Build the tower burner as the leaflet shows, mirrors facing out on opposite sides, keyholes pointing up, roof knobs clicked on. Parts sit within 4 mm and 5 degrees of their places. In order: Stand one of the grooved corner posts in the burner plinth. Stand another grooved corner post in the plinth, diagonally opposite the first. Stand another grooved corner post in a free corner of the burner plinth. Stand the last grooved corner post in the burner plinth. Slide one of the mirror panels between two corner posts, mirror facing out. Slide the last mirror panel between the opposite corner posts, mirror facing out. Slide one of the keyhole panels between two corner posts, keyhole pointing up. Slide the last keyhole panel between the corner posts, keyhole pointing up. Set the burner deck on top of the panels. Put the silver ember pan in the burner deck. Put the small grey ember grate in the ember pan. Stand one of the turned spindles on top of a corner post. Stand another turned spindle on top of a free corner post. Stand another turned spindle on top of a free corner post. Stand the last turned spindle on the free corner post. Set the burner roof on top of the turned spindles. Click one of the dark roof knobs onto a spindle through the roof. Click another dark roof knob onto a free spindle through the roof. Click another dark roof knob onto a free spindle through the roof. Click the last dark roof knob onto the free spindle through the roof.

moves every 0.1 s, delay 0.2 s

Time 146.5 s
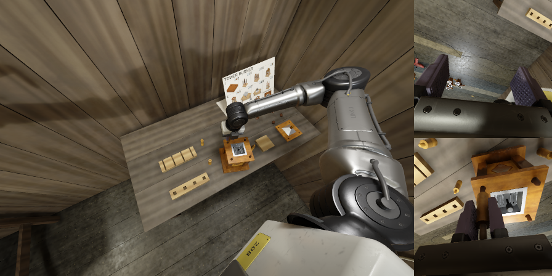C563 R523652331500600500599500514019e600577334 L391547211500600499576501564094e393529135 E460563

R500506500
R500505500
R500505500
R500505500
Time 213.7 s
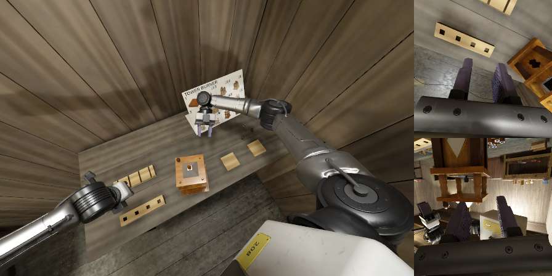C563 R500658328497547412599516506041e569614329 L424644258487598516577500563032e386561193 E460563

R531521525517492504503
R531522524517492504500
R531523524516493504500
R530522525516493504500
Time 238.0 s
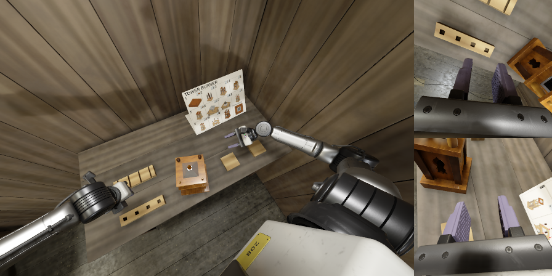C563 R529666324415551485466469589044e633624284 L424644258487598516577500563032e386561193 E460563

R522517520509489487500
R523517520509488487500
R523517520509488488500
R523516521509489488500
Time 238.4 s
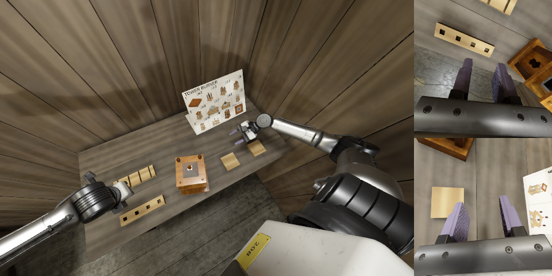C563 R539673332429568480446466577048e632619292 L424644258487598516577500563032e386561193 E460563

R522516521509489487500
R523516521509489487503
R523516521509489487500
R523516521509488488500
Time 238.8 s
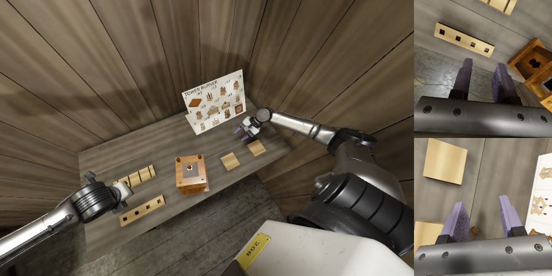C563 R549680341447582479428469562048e629616298 L424644258487598516577500563032e386561193 E460563

R523516522509488488500
R523516522509489487500
R523515521509489487500
R523515521509489488500
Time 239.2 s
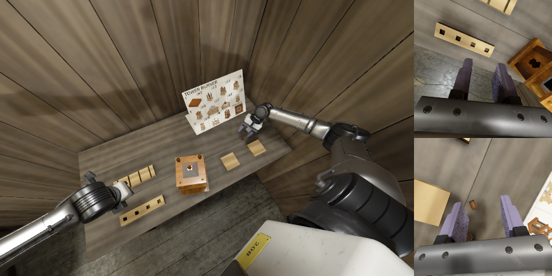C563 R559687351466593483413476544051e626615302 L424644258487598516577500563032e386561193 E460563

R523516523509489488500
R524517524509489488500
R527518527508490489500
R529519528506492491500
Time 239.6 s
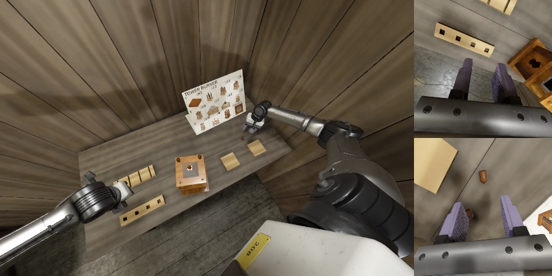C563 R569694360486599492404489526051e622616305 L424644258487598516577500563032e386561193 E460563

R523515523504495494500
R514510514
R507505506
hold
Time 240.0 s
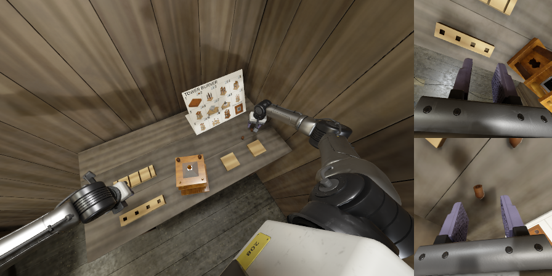C563 R580701371500600499401500514051e617619308 L424644258487598516577500563032e386561193 E460563

hold
hold
R499505500500501500493
R498512500500501500486
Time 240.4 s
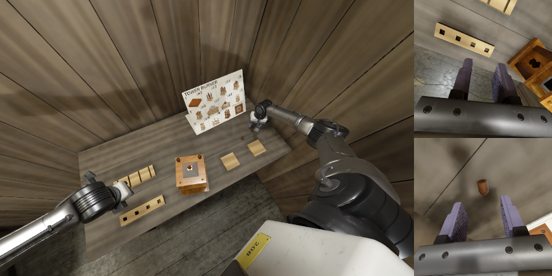C563 R582703373500600500401500513051e616620308 L424644258487598516577500563032e386561193 E460563

R497520499500501500500
R499524499
R500521499
R500514500
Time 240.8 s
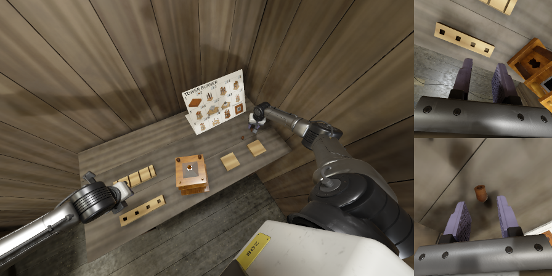C563 R581709373500600500401500515037e613623308 L424644258487598516577500563032e386561193 E460563

R500506501
R500502500
hold
R500500500500501500464
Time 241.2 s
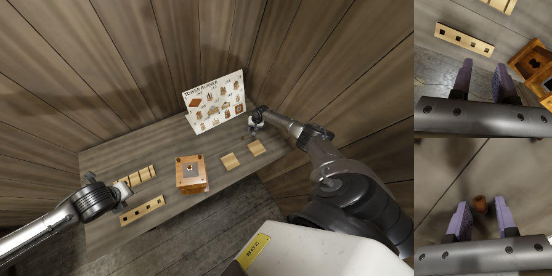C563 R581714373500600500401500515037e608627308 L424644258487598516577500563032e386561193 E460563

hold
hold
hold
hold
hold
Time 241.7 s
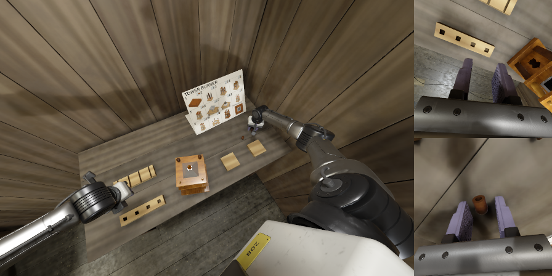C563 R581714373500600500401500516035e608627308 L424644258487598516577500563032e386561193 E460563

hold
hold
hold
hold
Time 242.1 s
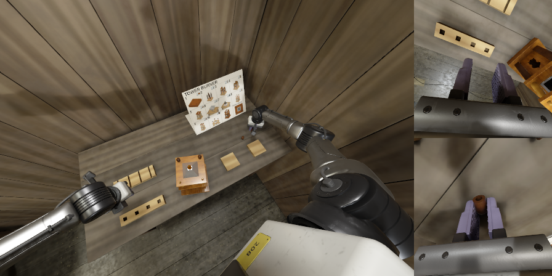C563 R581714373500600500401500516016e608627308 L424644258487598516577500563032e386561193 E460563

R500493500
R499485499501500500500
R496473495502499500500
R491464489504498501500
R484461482508497502500
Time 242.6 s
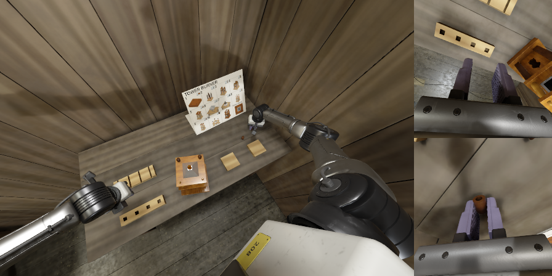C563 R581710372500600501401500515016e611625308 L424644258487598516577500563032e386561193 E460563

R478464475512496503500
R474469471514495503500
R472473470516494503500
R471476469516494504500
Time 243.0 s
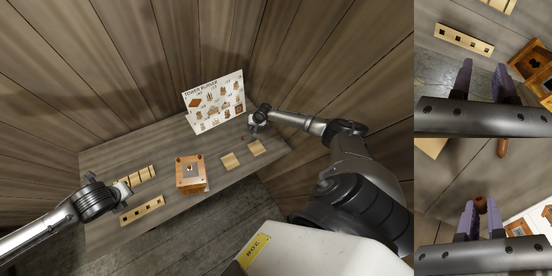C563 R573694364498599515401496510016e624613305 L424644258487598516577500563032e386561193 E460563

R470478468516494504500
R470479468517494503500e508503489
R470480468517494503500e505512486
R470481468517494504500e503518484
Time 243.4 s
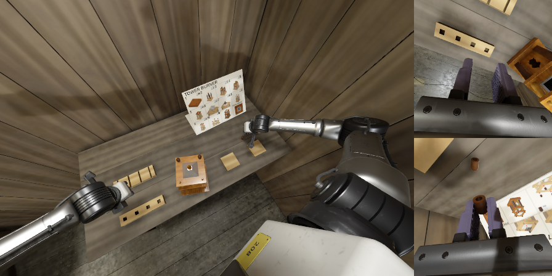C563 R561683350491592538400490499016e632605303 L424644258487598516577500563032e386561193 E460563

R471480468517494503500e500522483
R471480468517494503500e497527481
R470480467517494503500e494531479
R470480467517494503500e491533478
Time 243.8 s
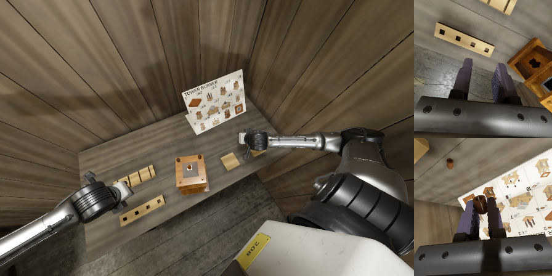C564 R545673337482579559402487488016e630611297 L421643258487598516577500563032e382560194 E460563

R470479467517494503500e489533478
R470479468517494503500e486533477
R470479467517494503500e484533476
R470479467517493504500e482531475
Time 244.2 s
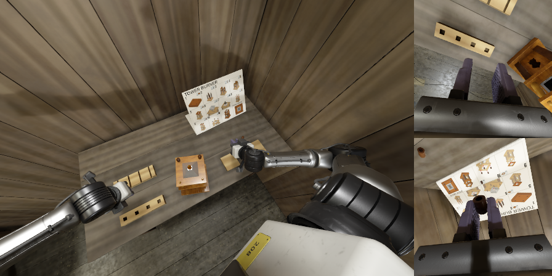C563 R535665322473561575404487476016e630626287 L424644258487598516577500563032e386561193 E460563

R470479467517493504500
R471478466517494503500
R470478466517494503500
R470478466517494504500
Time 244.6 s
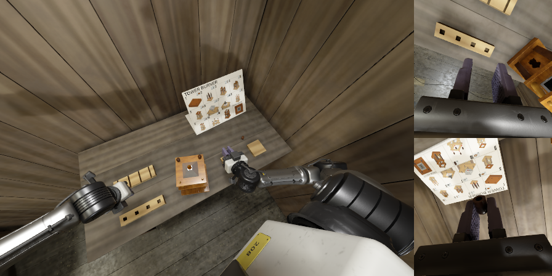C564 R519655308463539584407490464016e619638277 L421643258487598516577500563032e382560194 E460563

R470479466517494504500
R469480464516494503500
R468481462514494503500
R471486465510496502500e472517482
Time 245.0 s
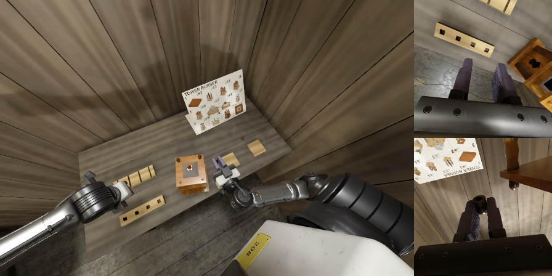C563 R509646292454515587411496454016e612650266 L424644258487598516577500563032e386561193 E460563

R475492470506497501500
R483500480
R490505489501499500500
R496505495
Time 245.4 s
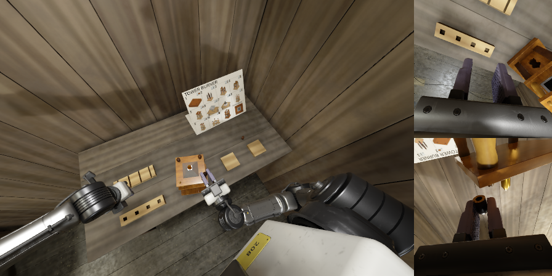C563 R498641278449503586414500449016e600657257 L424644258486598516577500563032e386561193 E460563

R499502499
hold
hold
R501501500
R501503500
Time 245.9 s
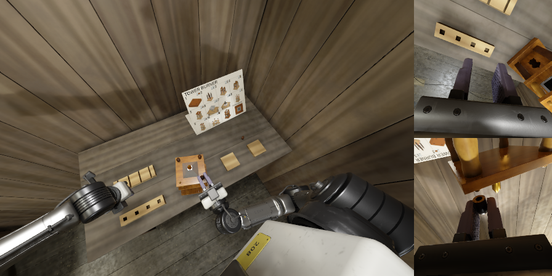C563 R496643276449502586414500449016e597659255 L424644258487598516577500563032e386561193 E460563

R500504499
R500505500499500501500
R500505500
R500504500500500500500
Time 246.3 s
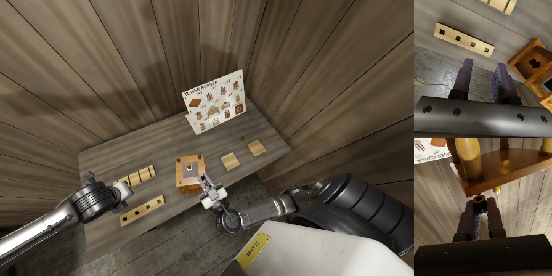C563 R496644276449502586414500449016e598658255 L424644258487598516577500563032e386561193 E460563

R500503500
R500503500
R500504500
R500504500
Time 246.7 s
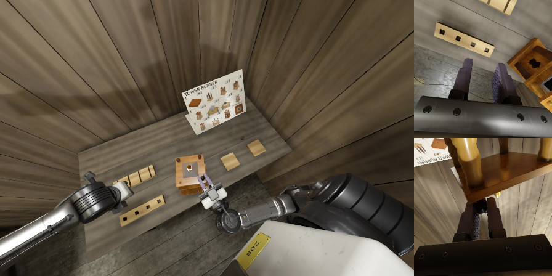C563 R496646276449502586414499449016e598658255 L424644258487598516577500563032e386561193 E460563

R500504500
R500504500
R500504500
hold
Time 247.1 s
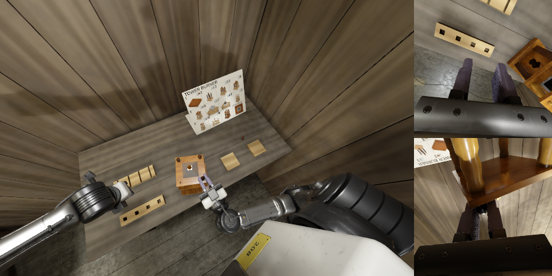C563 R496647276449502586414500449016e598658255 L424644258487598516577500563032e386561193 E460563

R500500500
hold
hold
hold
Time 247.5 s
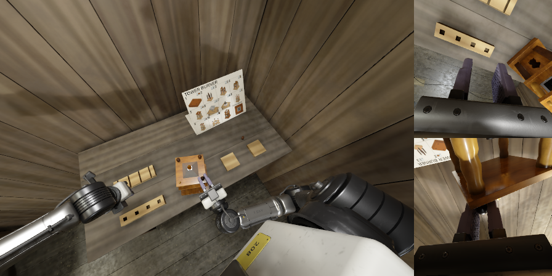C563 R496648276449502586414499449016e598658255 L424644258487598516577500563032e386561193 E460563

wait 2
R501502500
R501504500
R501506500
R501507499
hold
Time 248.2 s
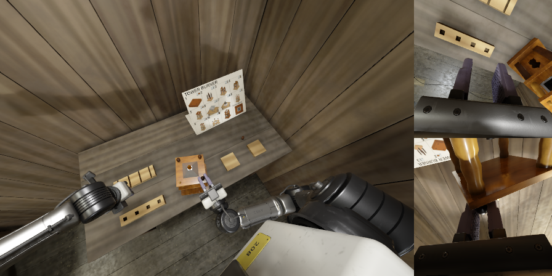C563 R496648276449502586414499449016e599658255 L424644258487598516577500563032e386561193 E460563

hold
R501503500
R501501500
hold
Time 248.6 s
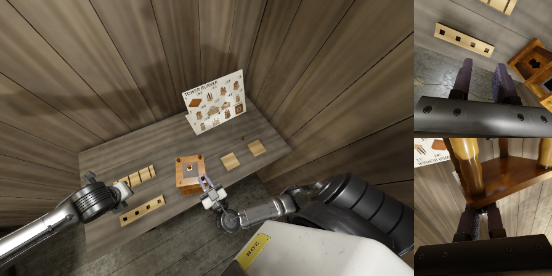C563 R496648276449501586414499449016e599658255 L424644258487598516577500563032e386561193 E460563

hold
R500500500500500500500
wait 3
R501500500500500500515
hold
R500500500
hold
hold
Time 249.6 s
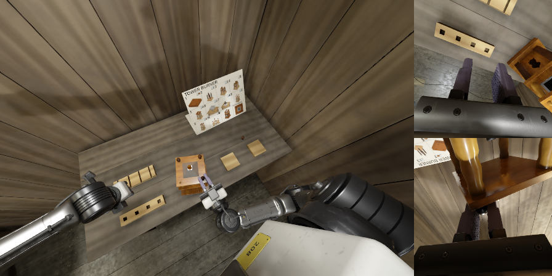C563 R496648276449502586414499449016e599658255 L424644258487598516577500563032e386561193 E460563

hold
hold
hold
R503497494500500499500
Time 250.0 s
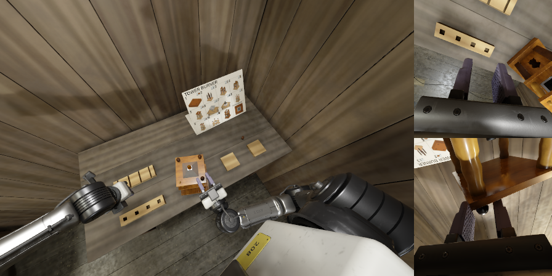C563 R496648276449502586414499449031e599658255 L424644258487598516577500563032e386561193 E460563

R508493489
R515490485499501499500
R521490488497501500500
R526497499495502500500
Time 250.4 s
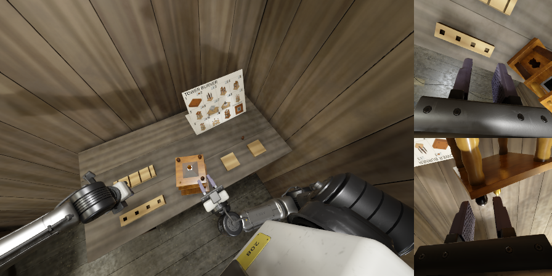C563 R498646273449503586414500449031e600658253 L424644258487598516577500563032e386561193 E460563

R529506513492504499503
R528514524488506499500e523487513
R526519529485507499506
R524521531483508499500
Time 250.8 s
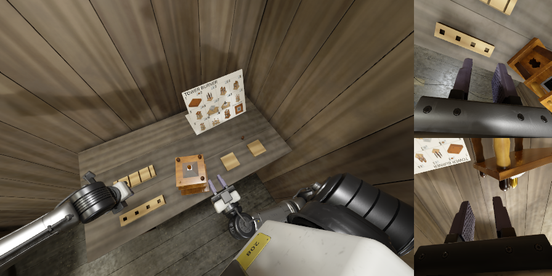C564 R506645275453512587412496453031e606653252 L421643258487598516577500563032e382560194 E460563

R522521531483508499503
R521522531483508498500
R520522531483508498500
R520522531482509498500
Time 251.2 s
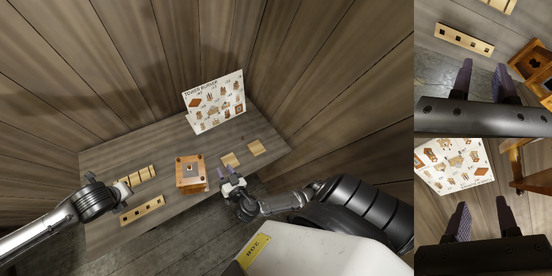C563 R520655288463534586407487465040e617648258 L424644258487598516577500563032e386561193 E460563

R520522530482508498505
R519521530483508499500
R520521530483508499503
R520522530482508498500
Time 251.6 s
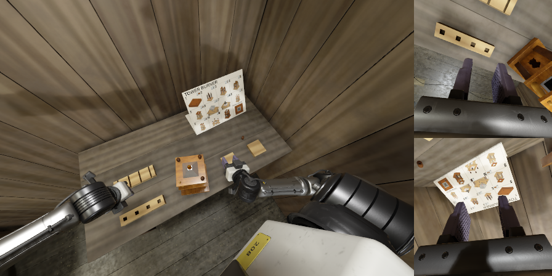C563 R528665301474557578404482481045e622643266 L424644258487598516577500563032e386561193 E460563

R519522530482508498500
R519521529483508498500
R519521528483508499500
R520521529482508499500
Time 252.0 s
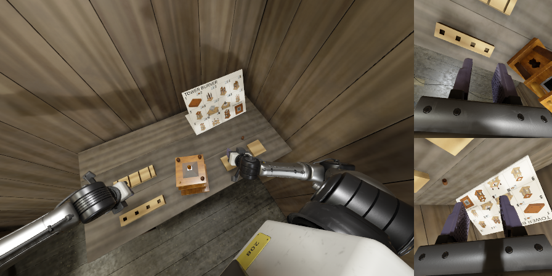C563 R537674315484575564402481497048e625637275 L424644258487598516577500563032e386561193 E460563

R520521529482508498503
R519520529483508498500
R519520528483508499500
R519520528482508499500
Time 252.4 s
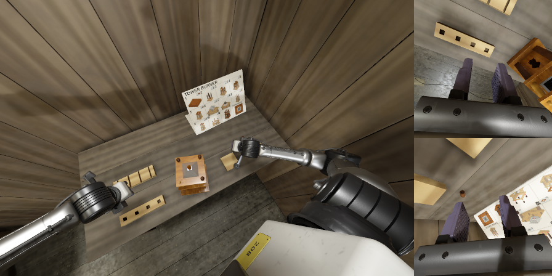C563 R544682326491588546402484512048e627631284 L424644258487598516577500563032e386561193 E460563

R519519528482508499500e492498514
R519519529483508499500e489501513
R520521530483507499500e485503514
R521521533486506499500
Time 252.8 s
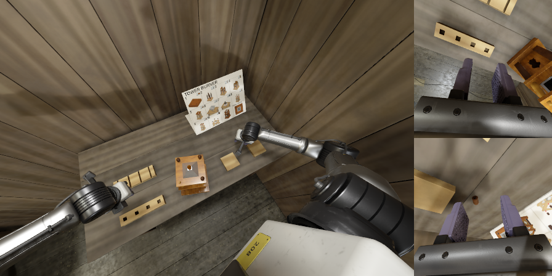C563 R554692340497598519405492529051e625628291 L424644258487598516577500563032e386561193 E460563

R520520533490505499500
R516516525495503499500
R510511516498501499500
R505505507
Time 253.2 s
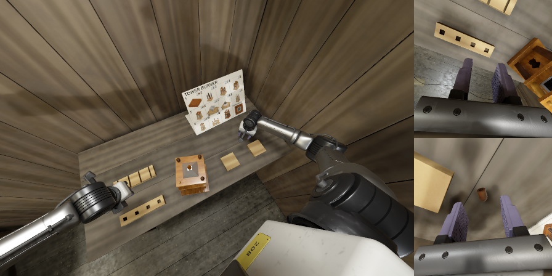C563 R562701353500600500407499537051e618630297 L424644258486598516577500563032e386561193 E460563

hold
R500500500
hold
hold
R499501500500498500500
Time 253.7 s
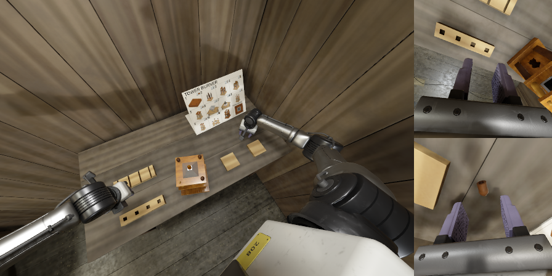C563 R564703356500600500407500538051e615630298 L424644258487598516577500563032e386561193 E460563

R499503501500495500494
R499505501500492500500
R499506501500489500488
R499507500500487500500
R499509500500487500487
